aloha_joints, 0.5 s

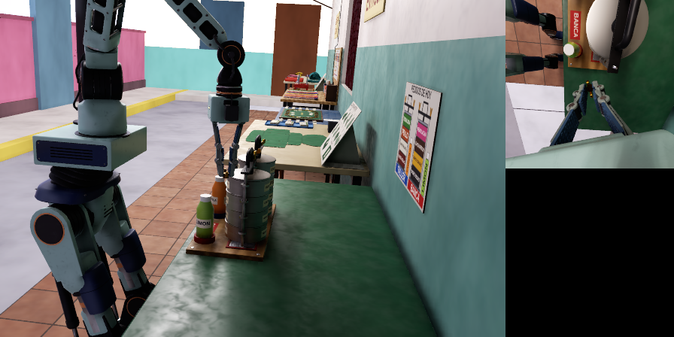R joints 64 27 57 123 -31 46 -98, 404 -104 249, 0 0 -100, 94 35 0, 14. Torso joints 423. Base. Camera 607 -1243 548, -11 96 -25, 99 13 5
[1.112, 0.464, 0.988, 2.146, -0.545, 0.804, -1.711, 0.10, 0.423, 0.000, 0.000, 0.000]

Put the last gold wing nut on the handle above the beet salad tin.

[1.019, 0.409, 1.072, 1.964, -0.418, 1.016, -1.605, 0.00, 0.422, 0.000, 0.000, 0.000]
